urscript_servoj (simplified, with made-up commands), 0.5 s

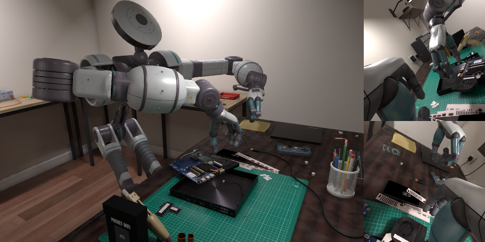R joints 138 35 -105 108 111 -44 -24, 659 62 869, 1 0 -100, 2 100 0, 79, tips 21 8 153, 30 108 155, 6 108 154. L joints 115 87 -83 127 105 -26 -20, 634 271 909, 28 -32 -91, -60 68 -42, 8, tips 24 -37 133, 26 -76 135, 8 -55 93. Torso joints 284. Base. Camera 1281 -628 1273, -75 59 -31, 62 78 -3
right: servoj([2.4103, 0.6067, -1.8344, 1.8916, 1.9364, -0.7678, -0.4245])
right: rq_move(85)
right: set_thumb([0.021, 0.008, 0.153])
right: set_index([0.030, 0.108, 0.155])
right: set_middle([0.006, 0.108, 0.154])
left: servoj([2.0051, 1.5237, -1.4471, 2.2158, 1.8298, -0.4601, -0.3506])
left: rq_move(237)
left: set_thumb([0.024, -0.037, 0.133])
left: set_index([0.026, -0.076, 0.135])
left: set_middle([0.008, -0.055, 0.093])
set_torso([0.284])
set_base([0.000, 0.000, 0.0000])

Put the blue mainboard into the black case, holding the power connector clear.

right: servoj([2.3560, 0.5718, -1.8863, 1.8915, 1.8637, -0.6936, -0.3929])
right: rq_move(84)
right: set_thumb([0.022, 0.008, 0.153])
left: servoj([2.0025, 1.5235, -1.4496, 2.2162, 1.8275, -0.4570, -0.3508])
left: rq_move(242)
left: set_thumb([0.024, -0.039, 0.133])
left: set_index([0.026, -0.077, 0.135])
set_torso([0.286])
